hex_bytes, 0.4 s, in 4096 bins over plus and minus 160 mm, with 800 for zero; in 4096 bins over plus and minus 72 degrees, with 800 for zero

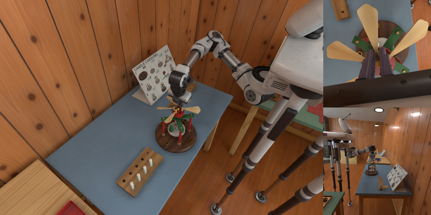R 110 724 729, 17 95 25, 82 0 -57, 11. Base. Camera 990, 0 72 70, 100 0 0

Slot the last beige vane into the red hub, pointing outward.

98C72974281C7F57ABC8C800800800
